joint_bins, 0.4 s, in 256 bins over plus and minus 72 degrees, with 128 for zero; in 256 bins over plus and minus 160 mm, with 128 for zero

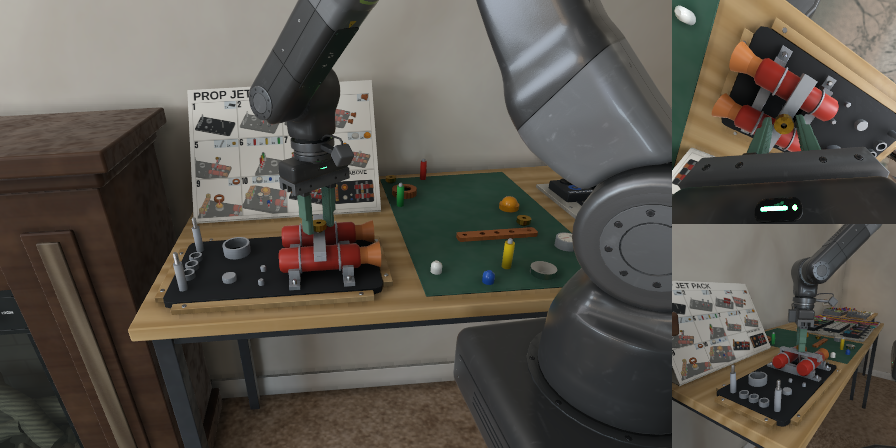R joints -43 42 94 0 44 -168, 445 272 887, 0 0 -100, -52 86 0, 34. Torso joints 471. Camera -235 312 1229, 89 -9 -45, -13 -99 -4

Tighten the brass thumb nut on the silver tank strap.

128 128 128 128 128 128 0 128
